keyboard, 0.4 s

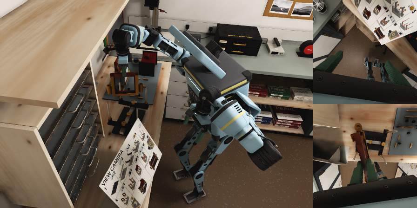R -150 740 1042, 0 100 0, -12 0 99, 11. L 191 822 712, -24 97 -10, -37 0 93, 110. Base. Camera 1175, 2 68 73, 100 -3 0

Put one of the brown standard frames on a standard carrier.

R> a14 f20 s41 e14 x11
